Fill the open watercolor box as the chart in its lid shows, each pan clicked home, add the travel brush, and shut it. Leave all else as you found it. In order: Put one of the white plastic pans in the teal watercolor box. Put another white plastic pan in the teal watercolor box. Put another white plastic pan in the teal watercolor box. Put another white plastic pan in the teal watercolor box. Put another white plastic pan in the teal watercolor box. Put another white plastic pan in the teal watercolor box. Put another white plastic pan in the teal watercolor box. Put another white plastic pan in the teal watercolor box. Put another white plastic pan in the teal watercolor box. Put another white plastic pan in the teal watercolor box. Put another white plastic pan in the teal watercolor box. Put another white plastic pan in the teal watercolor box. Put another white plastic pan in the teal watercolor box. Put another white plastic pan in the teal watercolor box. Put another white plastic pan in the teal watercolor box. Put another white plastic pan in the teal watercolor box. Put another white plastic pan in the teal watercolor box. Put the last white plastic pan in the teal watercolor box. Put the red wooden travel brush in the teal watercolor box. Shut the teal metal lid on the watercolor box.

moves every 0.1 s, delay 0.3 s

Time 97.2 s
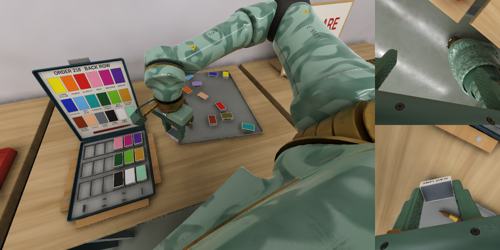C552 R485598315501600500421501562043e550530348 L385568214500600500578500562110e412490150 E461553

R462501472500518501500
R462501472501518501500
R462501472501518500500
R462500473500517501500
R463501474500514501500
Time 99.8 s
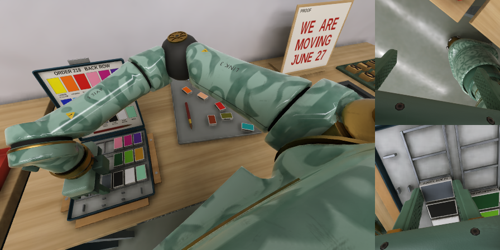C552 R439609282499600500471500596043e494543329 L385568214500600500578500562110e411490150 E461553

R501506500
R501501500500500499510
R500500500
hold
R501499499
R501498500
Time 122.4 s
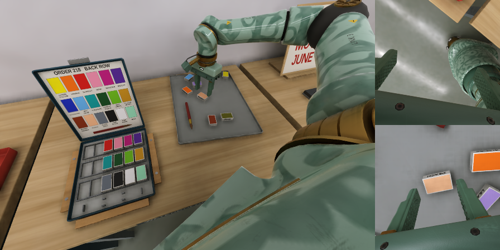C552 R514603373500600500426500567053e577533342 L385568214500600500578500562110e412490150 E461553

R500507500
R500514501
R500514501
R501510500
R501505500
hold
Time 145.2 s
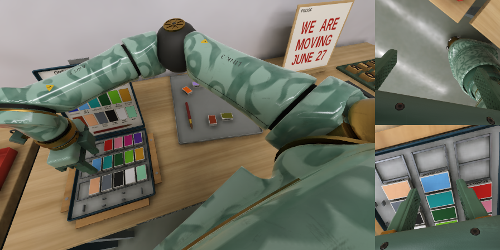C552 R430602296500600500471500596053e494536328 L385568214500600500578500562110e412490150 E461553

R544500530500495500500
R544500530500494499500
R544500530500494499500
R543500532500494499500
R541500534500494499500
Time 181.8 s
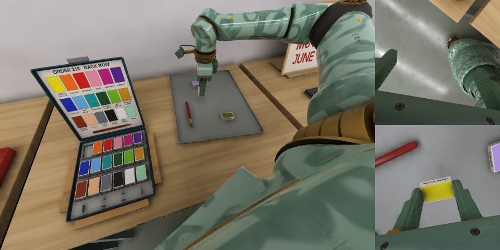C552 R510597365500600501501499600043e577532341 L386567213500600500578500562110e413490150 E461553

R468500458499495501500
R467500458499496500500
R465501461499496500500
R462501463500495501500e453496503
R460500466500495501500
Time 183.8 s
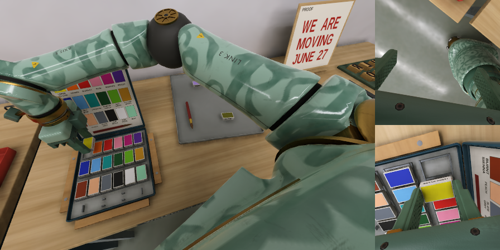C552 R420600307501600500472500596043e489534323 L386567213500600500578500562110e413490150 E461553

hold
hold
hold
R501504500
R501507500
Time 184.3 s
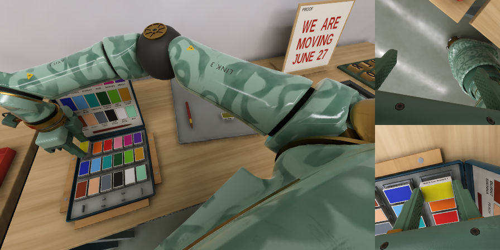C552 R416604307500600500471500596043e486537320 L386567213500600500578500562110e413490150 E461553

R500507500
R500506500
R501505500
R501506500
R501509501
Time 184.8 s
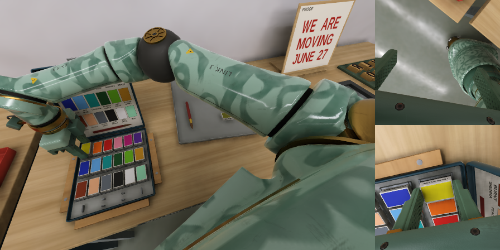C552 R416606307500600500471500596043e486538320 L386567213500600500578500562110e413490150 E461553

R501513501
R501513501
hold
hold
hold
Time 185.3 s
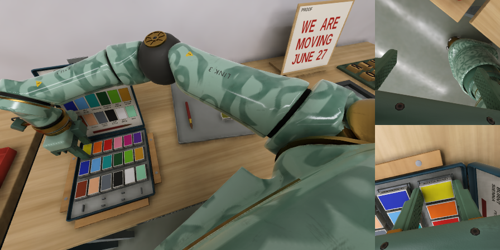C552 R416608307500600500471500596043e485540320 L386567213500600500578500562110e412490150 E461553

R501507500
R500502500500500499510
R500500500
hold
hold
R501498499
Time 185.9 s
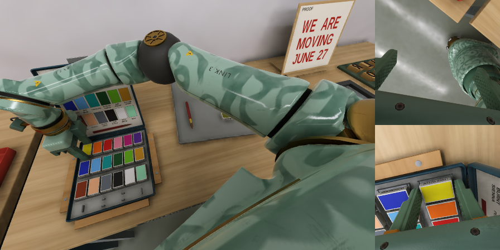C552 R416608307500600500471500596048e486539320 L386567213500600500578500562110e413490150 E461553

R501490500
R503481500500501501500
R515476500500505500500
R528475501500509500500
R534483501500514500500
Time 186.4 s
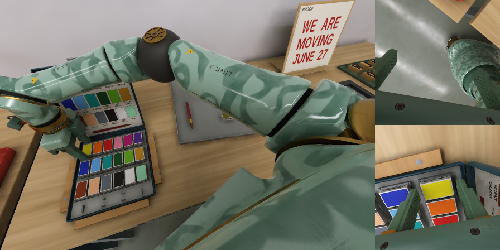C552 R416605307500600500471500596053e486538320 L386567213500600500578500562110e413490149 E461553

R536494501500517499479
R535499501500518499500
R534500501500519500500
R534500501500519500500
R534500501500519499500
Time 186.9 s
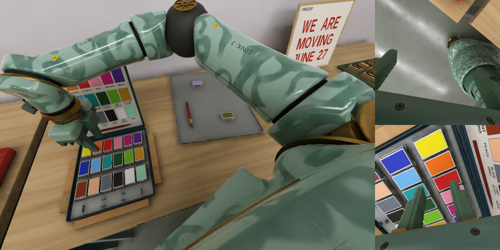C552 R432597307500600500494500600032e497531330 L386567213500600500578500562110e413490150 E461553

R533500502500519499500
R533500505500519499500e528506514
R533500507499518499500
R532501508499518499500
R531501510500518499500
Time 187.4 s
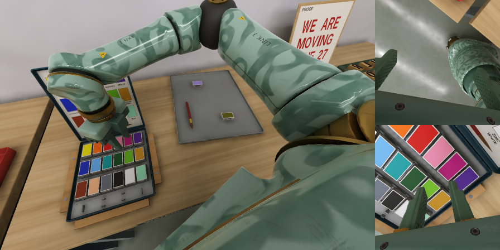C552 R448597308499600501527500596032e512531340 L386567213500600500578500562110e413490150 E461553

R531500512500519500500
R530499514500519500500
R528500516500518499500
R527500518500518499500
R526500520500518499500
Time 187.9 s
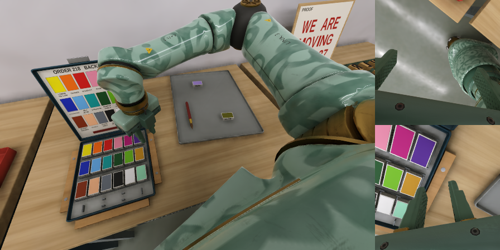C552 R468597314499600500562501578032e530534346 L386567213500600500578499562110e413490150 E461553

R525500522500518499500
R523500523501518500500
R521499524501519500500
R521499525500519499500
R522500526500518499500
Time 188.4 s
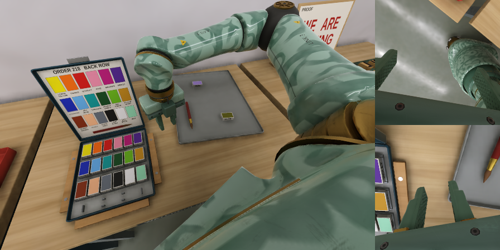C552 R482597325500600500585500552032e548536348 L386567213500600500578500562110e412490150 E461553

R524501528500517500500
R523503527500512500500
R520506523501507500500
R513509516501504500500
R507510508
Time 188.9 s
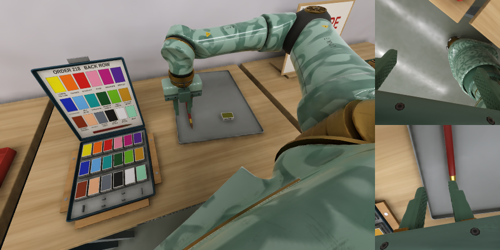C552 R495598340500600499598500520032e565537346 L386567213500600500578500562110e413490150 E461553

R503507503
hold
hold
hold
R499509499500500500494
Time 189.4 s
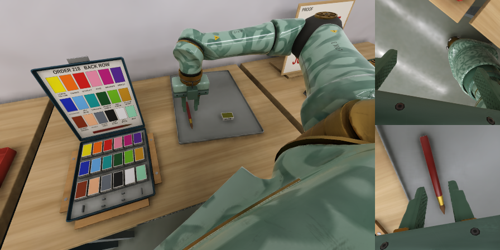C552 R500602346500600500599500516032e571539344 L386567213500600500578500562110e413490150 E461553

R498519499
R498520499
R499514500
R500507500
hold
hold
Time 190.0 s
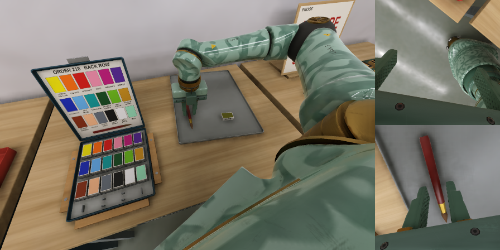C552 R499608346500600500599500516026e570542345 L386567213500600500578500562110e413490150 E461553

R501500499500500500482
hold
hold
hold
R500498500
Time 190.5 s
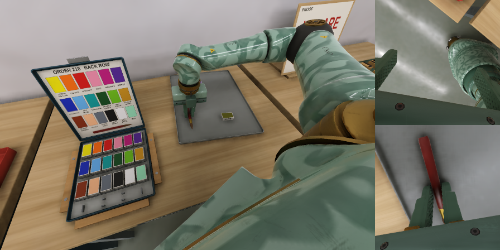C552 R499610346500600500599500516011e570543345 L386567213500600500578500562110e413490150 E461553

R500490500500500500496
R499480498500499500504
R493474489500496500500e493486502
R486472480500492500500
R483481475500487499500
R482493474500483500500
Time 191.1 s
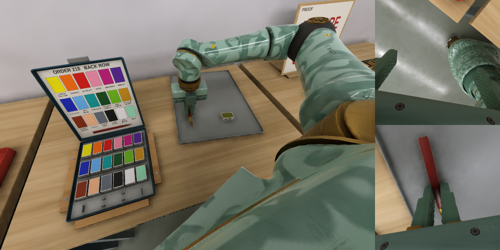C552 R499606346500600500599500516010e570541344 L386567213500600500578500562110e412490150 E461553

R482499474499481500500
R483501474499481500500
R483501474500482500500
R483501475500482501500
R484501475499481501500
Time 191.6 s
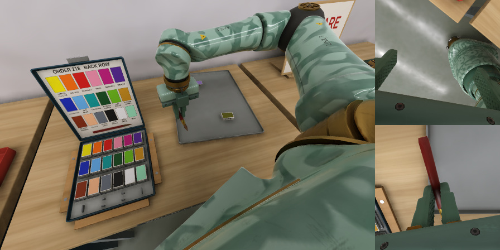C552 R490597333500600500591499542010e560536347 L386567213500600500578500562110e413490149 E461553

R484500475499481500500
R483500475500482500500
R483501475500482500500
R483501475500481500500
R484500475499481501500
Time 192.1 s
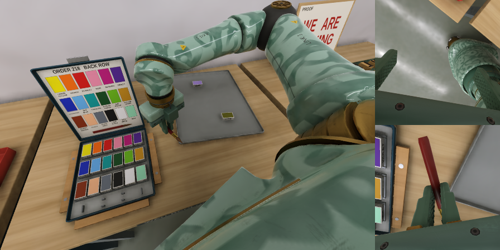C552 R480598319500600500570500571010e545535348 L386567213500600500578500562110e413490149 E461553

R484500475499482501500
R483501475500482500500
R483501475500482500500
R483500475500481500500
R483500475499481501500
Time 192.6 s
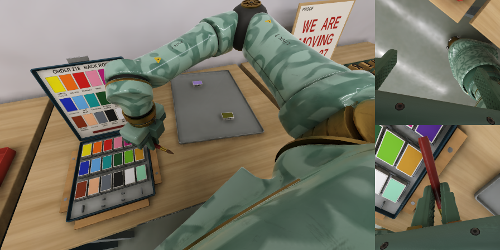C552 R471599305500600500541500591010e529534346 L386567213500600500578500562110e413490149 E461553

R483501475499482501500
R484501475500482500500
R483500475500481500500
R482500472499481501500
R481502471499483501500
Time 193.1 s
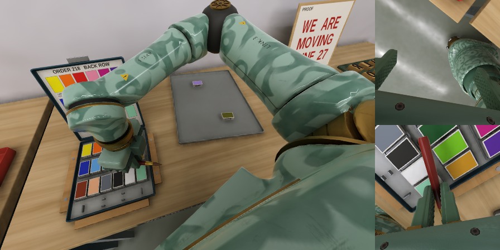C552 R461599291500600500506500600010e512534340 L386567213500600500578500562110e413490150 E461553

R482506473500488500500
R484509475500493500500
R489511484500497501500
R495512493
R499507498
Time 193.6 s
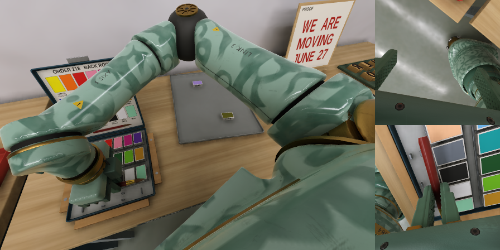C552 R451601276501600500474500596010e496533330 L386567213500600500578500562110e413490150 E461553

R500502499
hold
hold
R500502499
R499504499
R499506499
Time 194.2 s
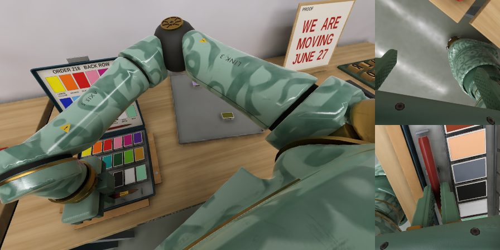C552 R448605271500600500471500596010e492536326 L386567213500600500578500562110e413490150 E461553

R500506499
R501505500
R501504500
R501504500
R500503500
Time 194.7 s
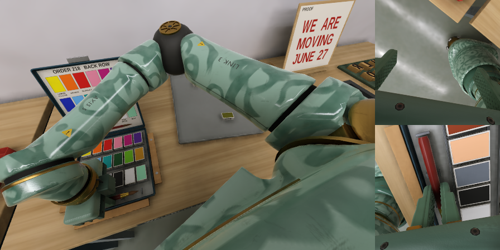C552 R447608271500600500471500596010e491538326 L386567213500600500578500562110e413490150 E461553

R500501500
hold
hold
R501500500500500500510
R501500500500500500504
R501495499
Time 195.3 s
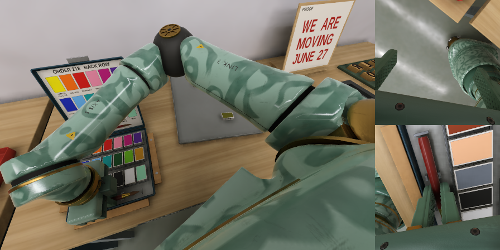C552 R447610271500600500471500596010e491539326 L386567213500600500578500562110e413490150 E461553

R500485499
R499474504500502500500
R496465512500506500500
R495462519500511499540
R494468522500516499540
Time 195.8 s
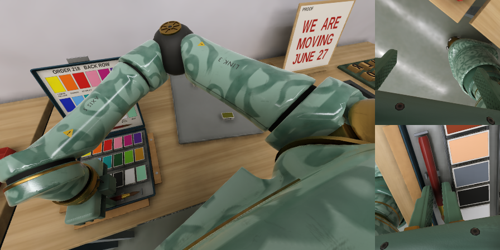C552 R447607271500600500471500596014e491537326 L386567213500600500578500562110e413490149 E461553

R493473524500518499540
R493476524500519499513
R493478524500519499500
R493478524501518500500
R493477524501518500500
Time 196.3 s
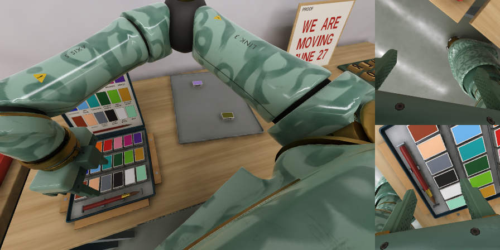C552 R445590280501600500491500600063e497527329 L386567213500600500578500562110e413490150 E461553

R493477524500519499500
R493478524500519499500
R493478524500519499500
R493478523500518500500
R493477524500518500500
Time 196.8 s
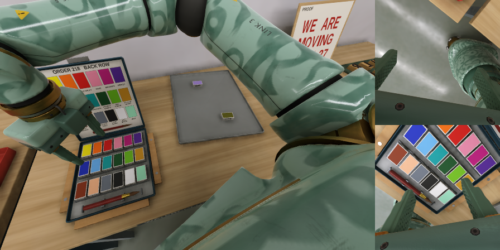C552 R440576295502600499530500595066e501520331 L386567213500600500578500562110e413490150 E461553

R493477524501518499500
R493478523501519499500
R493478523500519500500
R493477524500518500500
R493478524500518500500
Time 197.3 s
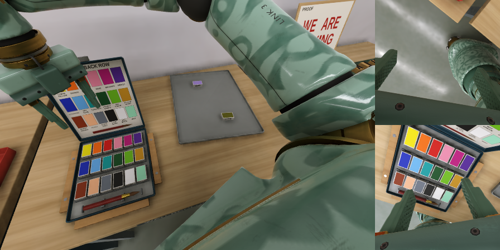C552 R436564308503600498562500579066e503514330 L386567213500600500578500562110e413490149 E461553

R493480525500519500500
R492481528500519500500
R490483531500518500500
R490486531500515500500
R490491532500510500500
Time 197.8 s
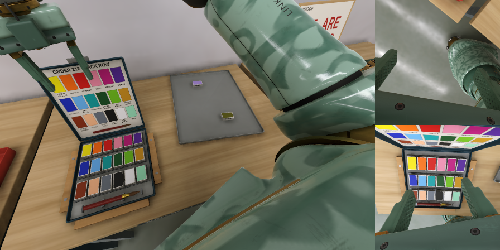C552 R432552322502600496586500551066e502509326 L386567213500600500578500562110e413490150 E461553

R491496528501505500500
R494500521
R496501512e472518473
R498500504e480513480
hold
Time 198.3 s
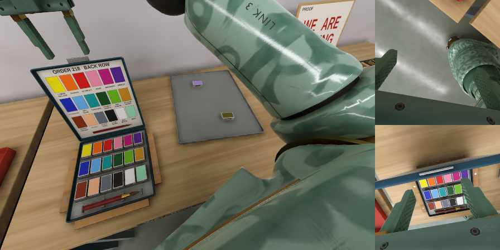C552 R427546339502600494596500529066e491510316 L386567213500600500578500562110e413490149 E461553

hold
R501500501
hold
hold
R502505501e514493515
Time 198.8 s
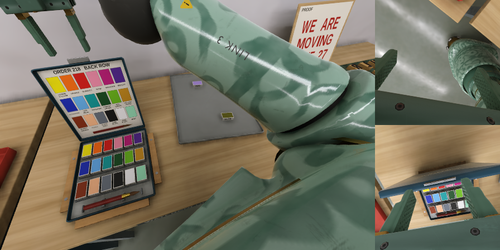C552 R426546342502600495596500529066e483515309 L386567213500600500578500562110e412490150 E461553

R504512501e524490529
R504512500e519495524
R502509499
R500504498
R500502499
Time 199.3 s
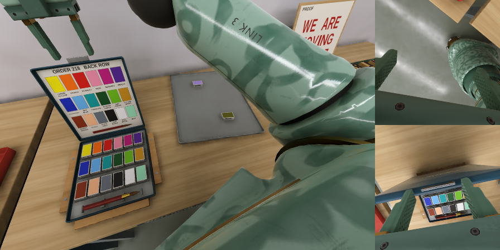C552 R427549342502600495596499529066e489512315 L386566213500600500578500562110e413489149 E461553

hold
R501500500500501500480
hold
hold
hold
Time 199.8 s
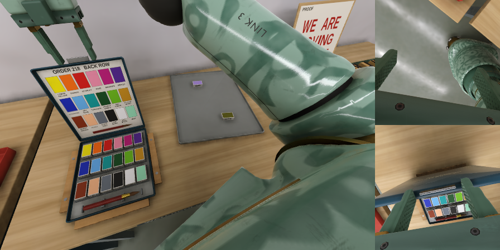C552 R427552342502600495596500529066e491513318 L386567213500600500578500562110e413490149 E461553

hold
R502497495500499500496
R504495489
R506493481
R508492474501500500500
R511493467
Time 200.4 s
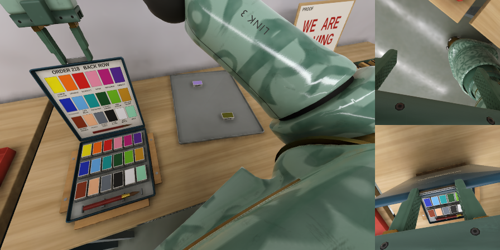C552 R427551341502600495596500529050e492512319 L386567213500600500578500562110e413490149 E461553

R513494459501500500500
R514498455501499500500
R515501452501499499500
R515506452e503504505
R515510452501500500500
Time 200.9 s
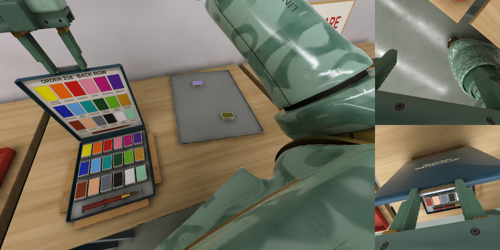C552 R432548323500600498596501528050e502506325 L386567213500600500578500562110e413490149 E461553

R514515453
R514520453
R514524456
R513528459
R512532462
